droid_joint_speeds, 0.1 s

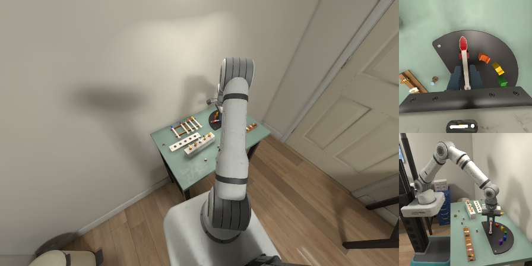R joints 28 46 88 0 46 -109, 597 -286 46, 0 0 -100, 99 -15 0, 18. Torso joints 478. Camera -4 120 706, 60 -25 -76, -39 -92 0

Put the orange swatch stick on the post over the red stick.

[-0.14, -0.20, -0.03, 0.00, 0.23, 0.62, 0.84, 0.000]
